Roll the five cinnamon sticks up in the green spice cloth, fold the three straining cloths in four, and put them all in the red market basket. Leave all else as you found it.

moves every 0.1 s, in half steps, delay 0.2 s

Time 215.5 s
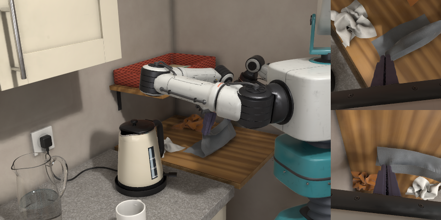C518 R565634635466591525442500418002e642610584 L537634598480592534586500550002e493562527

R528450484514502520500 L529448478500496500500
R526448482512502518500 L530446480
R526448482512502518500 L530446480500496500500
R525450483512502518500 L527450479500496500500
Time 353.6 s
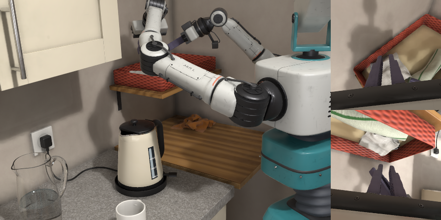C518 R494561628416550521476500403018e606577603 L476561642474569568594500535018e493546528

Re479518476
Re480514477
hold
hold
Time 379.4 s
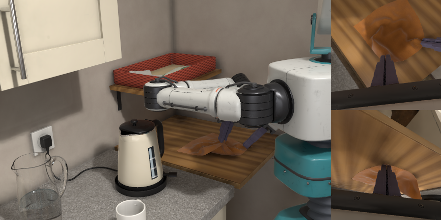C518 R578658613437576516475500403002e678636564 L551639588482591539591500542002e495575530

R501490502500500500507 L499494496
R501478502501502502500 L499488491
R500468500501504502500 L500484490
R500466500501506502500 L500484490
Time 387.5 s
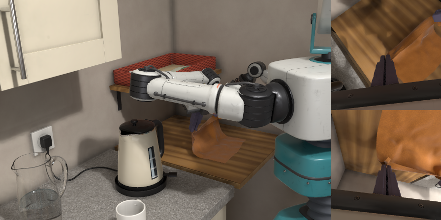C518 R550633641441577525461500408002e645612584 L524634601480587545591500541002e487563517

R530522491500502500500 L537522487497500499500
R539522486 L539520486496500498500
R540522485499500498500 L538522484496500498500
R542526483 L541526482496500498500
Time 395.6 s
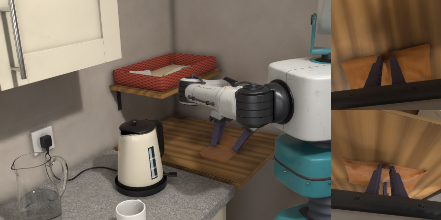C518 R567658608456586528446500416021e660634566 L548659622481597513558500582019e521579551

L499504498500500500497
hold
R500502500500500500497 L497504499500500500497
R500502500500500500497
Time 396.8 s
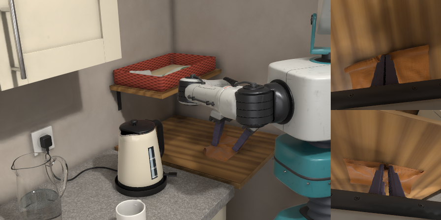C518 R567658608456586528446500416016e660634566 L548659622481597513558500582002e521579551

R498502501500500500500
hold
hold
R501502502500500500497
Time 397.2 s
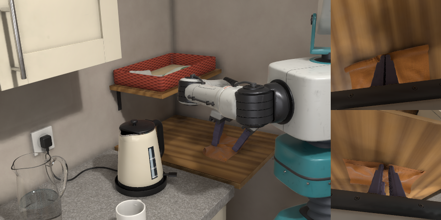C518 R567658608457586528446500416013e659634566 L548659622481597513558500582002e521579551

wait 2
R498502501500500500496
hold
R500502500499500498497
hold
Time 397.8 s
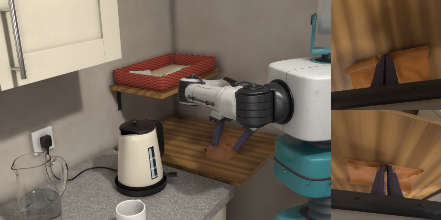C518 R567658608456586528446500416008e660634566 L548659622481597513558500582002e521579551

R500502500500500500500
hold
hold
R500502500500500500496
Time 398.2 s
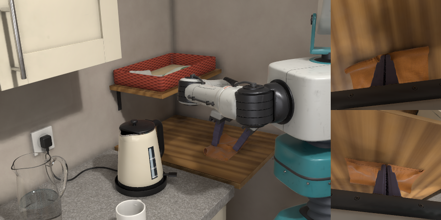C518 R567658608457586528446500416002e659634566 L548659622481597513558500582002e521579551

hold
hold
R500494500500500500507 L500498500
R500486500 L500490500501500502500
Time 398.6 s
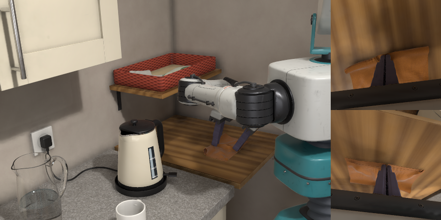C518 R567658608456586528446500416002e660634566 L548659622481597513558500582002e521579551

R498480501501500502500 L498484501
R498478501502500503500 L500478500501500502500
R498470501503498505500 L500472500502502503500
R500464500505498507500 L500466500505506507500
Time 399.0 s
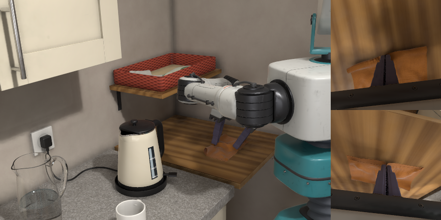C518 R567655608456585528446500416002e659634566 L548657622481597514558500582002e520578551

R500460500505498507500 L500460500505506507500
R500458500503498508500 L499458498503506505500
R498456501504498509500 L500456500503506505500
R499456498506500508500 L500454500505506507500e496466498
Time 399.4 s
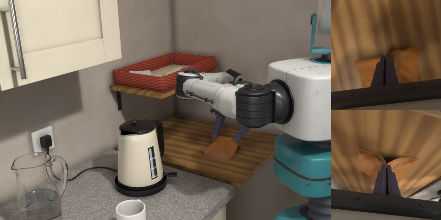C518 R567647608451582530447500415002e660633567 L548649622477596518561500579002e519573550

R499452498506500508500 L500452500505506507500
R497450499506498508500 L499450498505506507500
R497448499506498508500 L497450499505508507500
R497446499506498508500 L498448501506508508500
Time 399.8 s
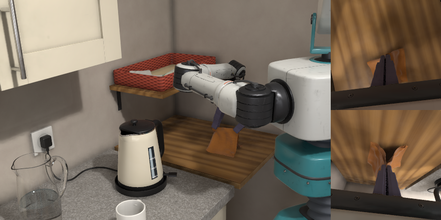C518 R567637608446577533448500415002e660632569 L548638622474594522565500576002e517567550

R497446499504498509500 L500446500506508508500
R497450499504498509500 L500448500505506507500
R497470499 L498468501504504502500
R498490501501500502500
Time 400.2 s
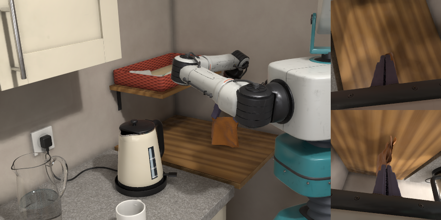C518 R566625608440572535449500414002e658630571 L547626622470591528569500572002e516561548

hold
hold
hold
hold
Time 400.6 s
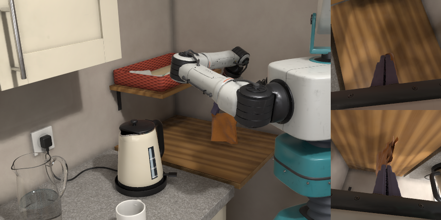C518 R566622608439571535450500414002e658629572 L547624622470591530570500571002e516558548

hold
hold
hold
hold
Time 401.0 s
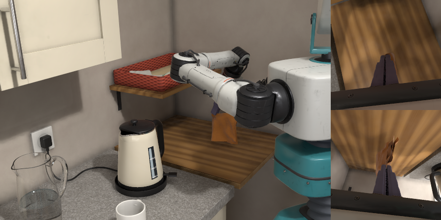C518 R566622608439571535450500414002e658629572 L547624622470591530570500571002e516559548

R496466505503498505500 L496466505502504503500
R493432512506498508500 L493432512506506505500
R493420512504498509500 L493418512506508505500
R492420513505496511500 L492420513507508507500
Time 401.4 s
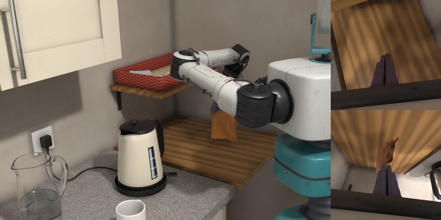C518 R566617609437569536450500413002e657628573 L547619623469590532571500570002e516557547

R493420515507496510500 L490420514507508507500
R493420515507496510500 L493420515507508507500
R493420515505496511500 L493420515506508505500
R493420515505498511500 L493420515506508505500
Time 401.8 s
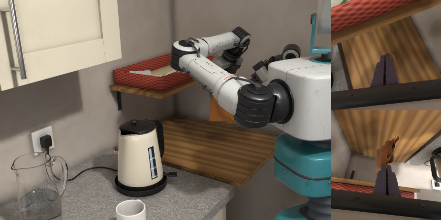C518 R564600612431563537452500412002e652621579 L545601626467586538576500566002e516549545

R493418515505498511500 L494420516509508506500
R494418516505498511500 L492418517510510508500
R495418518505498511500 L492418517510510508500
R494418516508498512500 L494418516509510506500
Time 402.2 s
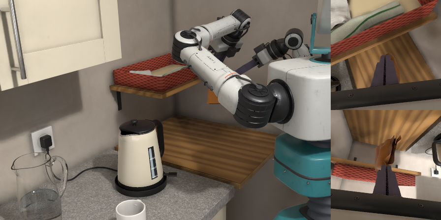C518 R563582615426556538454500411002e648612585 L544583629466583545580500561002e517542543

R494416516508498512500 L495418518509512506500
R495416518505498511500 L494416519509512506500
R496418519505500511500e480452514 L494418519510510508500
R495416518505500511500e481454511 L494418519512510507500
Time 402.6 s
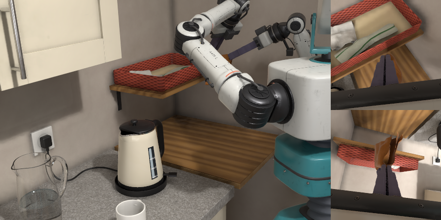C518 R561563619421548539456500410002e644602589 L542565633467578553585500553002e519535541

R495416518506498513500 L494416519512510507500
R495422518505498511500 L494422516509510506500
R498452511503500508500 L498454511505506504500
R499484503502500503500
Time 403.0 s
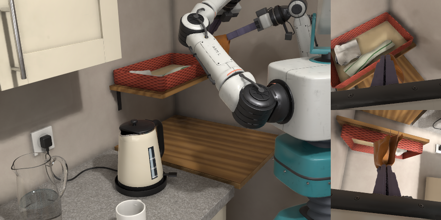C518 R560545623417540539457500410002e640591592 L541546636468572561588500547002e523529539

R500498500 L497500502
hold
hold
hold
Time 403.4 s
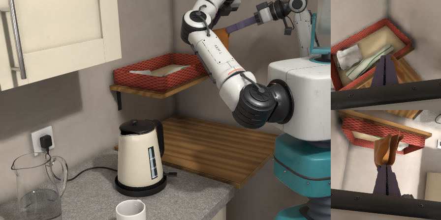C518 R560541624416537540457500410002e640587593 L541542637468571563589500545002e524527539

hold
hold
hold
hold
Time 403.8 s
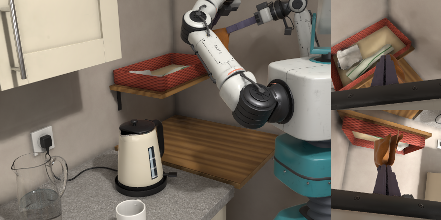C518 R560541624416537540457500410002e640587593 L541542637468571563589500545002e524527539

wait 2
B503500505
B510500519
R498498501 L497498502 B519501537
R494500502 L492502503 B525501549
B526501552
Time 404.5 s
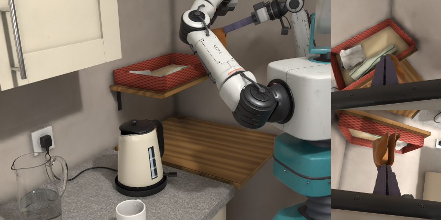C518 R554541624415537537461500408002e637587595 L535542637465571562587500549002e523527538

B523501545
B515501529
hold
R507500500 L506500501501500502500
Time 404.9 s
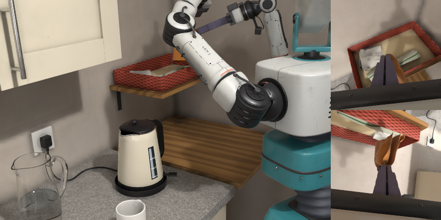C518 R530541623410538524474500403002e616587607 L509542633457571556580500561002e512527533

hold
hold
hold
hold
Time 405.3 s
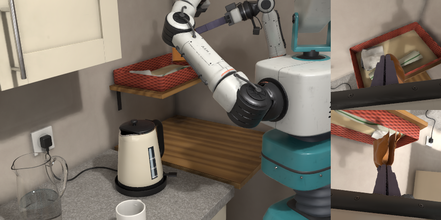C518 R530541623410537523475500403002e614587608 L509542633457570556579500561002e511527533

hold
hold
hold
R500500500 L500500500
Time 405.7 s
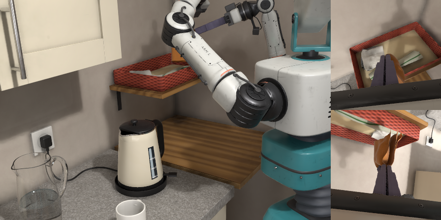C518 R530541623410537523475500403002e614587608 L509542633457571556579500561002e511527533

R500500500
hold
hold
hold
R480496521501502502500 L482496527504512502500
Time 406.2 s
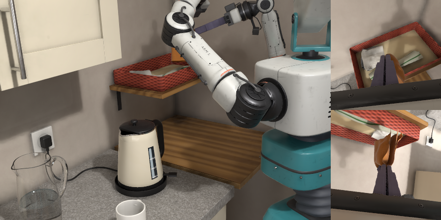C518 R530541623410537523475500403002e614587608 L509542633457571556579500561002e511527533

R461494542501504502500 L466492553511524505500
R451498548501506502500 L456496564512530504500
R452498547499506503500 L457498561513530505500
R457496547501506504500 L463496556512530507500
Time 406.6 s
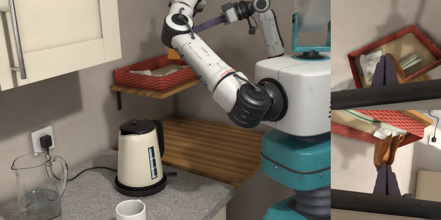C518 R526540628410537525474500404002e613585608 L505541639461568562584499554002e509529533

R458498545502506503500 L465496555512528507500
R460498544502506503500 L464498554513528505500
R462500543502506503500 L465500551513528505500
R465508538501502502500 L467508544511520505500
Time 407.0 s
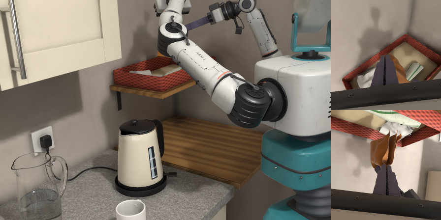C518 R517540637411536528470500405002e611582607 L498541650473562573593499536002e507535535

R470516535499498498500 L473518538508512504500
R475522534 L473524535507508503500
R475526531499498498500 L475528534506506501500
R476530529499498498500 L477530530507506503500
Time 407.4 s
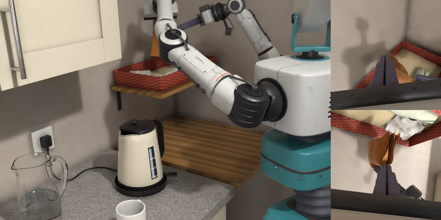C518 R508542647411536530468500405002e609578606 L490542661485555582598500518002e508540539

R481532522501496497500 L480532524507506503500
R485534506498494494500 L482534505503502501500
R485536489496494491500 L485538489496496498500
R484536477498494489500 L484538480493492500500
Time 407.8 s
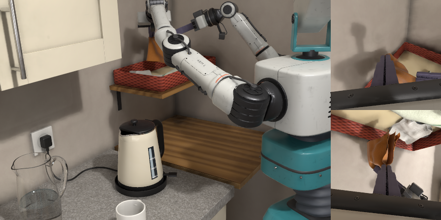C518 R503549653412538528470500405002e608576606 L485549668489551585599500513002e510545543

R485536474498494489500 L484536477493492500500
R483532475498494489500 L484530477492494498500
R483526475497496492500 L481524476491496497500
R482520474498498494500 L482520474491494497500
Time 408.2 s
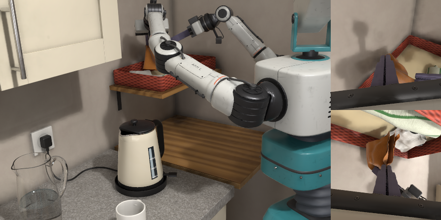C518 R499557650413545523474500403002e606576604 L481557664485554583599500517002e503549539

R481520472498498494500 L482520474492494498500
R481520472498496494500 L482520474492494498500
R482520474498496494500 L480520475491494497500
R482520474500498493500 L480518475491494497500
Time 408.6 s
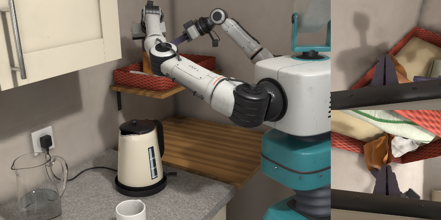C518 R495562644416550520476500403002e603576602 L477562658483560578598500521002e500549536

R482520474500498493500 L482518474492496498500
R482522474498498494500 L482520474492494498500
R483524475498500494500 L480524475492494498500
R483526475498500494500e496494498 L481526476492494498500
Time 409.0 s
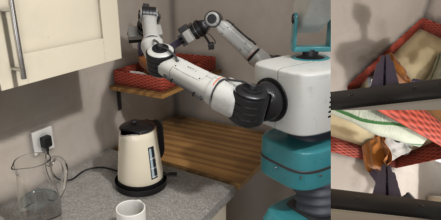C518 R491567638418554518479500402002e601575599 L473566653481565574597500525002e497549534

R483528475498500494500 L481524476493494497500
R484526477498500494500 L483524475493492497500
R482526474498500494500 L483526475493492497500
R481526476499500496500e494494495 L483526478493494497500
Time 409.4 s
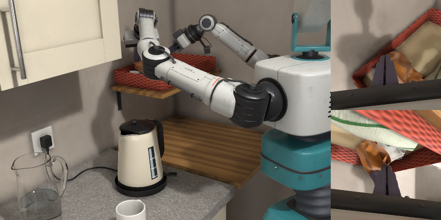C518 R487572633420558518478500402002e599574597 L469572647479569569595500530002e494550531

R483526478499500496500e498494497 L484524480494494499500
R492516488 L491514487
R498504494499498498500 L498504494
hold
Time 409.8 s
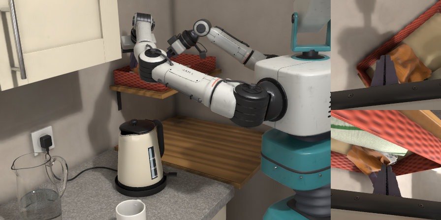C518 R483578627423561517478500402002e597574596 L465577642476573564594500535002e492552528

L500500500499500498500
hold
hold
hold
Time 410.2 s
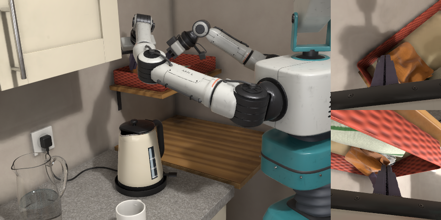C518 R483579627423562517479500402002e597573595 L465578641476573564593500536002e491552528

hold
hold
L501500502
hold
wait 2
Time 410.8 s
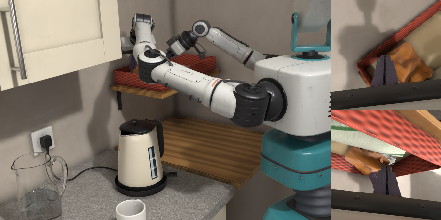C518 R483579627423562517479500402002e597573595 L465578642476573564593500536002e492552528

R496504498 L498504497
R494508495 L497508495
R494510495 L494510495
R497508495 L494508495
hold
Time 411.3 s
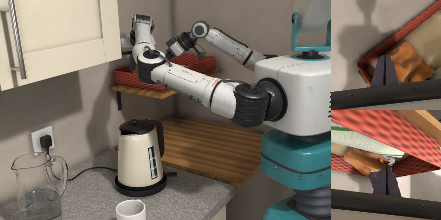C518 R482580626423562517479500402002e597574595 L464579641476573564593500536002e491552527

R499502498
hold
R500500500
hold
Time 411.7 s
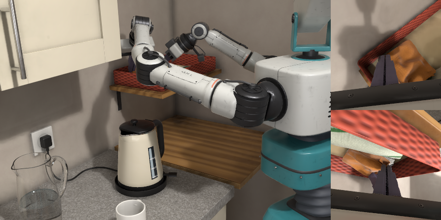C518 R481581625423562517479500402002e597574595 L464579640476573564593500536002e490553527

R500500500500500500510 L500500500500500500510
R500500500500500500506 L500500500500500500506
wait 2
L500500500500500500497
R500500500500500500497 L500500500500500500497
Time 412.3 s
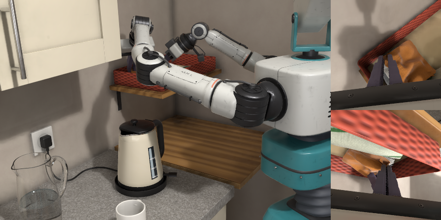C518 R481581625423562517479500402008e596574594 L464579640476573564593500536012e490553527

hold
hold
R500500500500500500506 L500500500500500500506
hold
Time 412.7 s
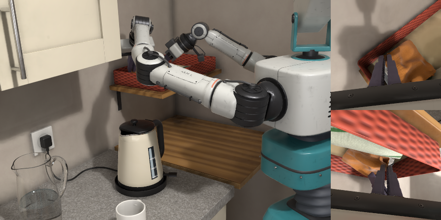C518 R481581625423562517479500402006e596574595 L464579640476573564593500536007e490553527

hold
hold
R501500502500500500506 L500500500500500500506
hold
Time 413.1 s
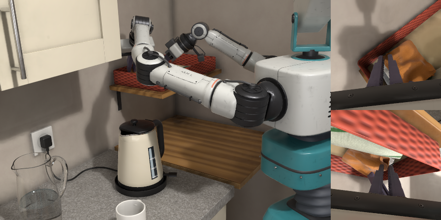C518 R481581625423562517479500402012e596574595 L464579640476573564593500536013e490553527

R500496500 L503494501
R502482499499500503500 L504482499
R506468498501500504500 L504468499
R510460500501500504500 L507460500
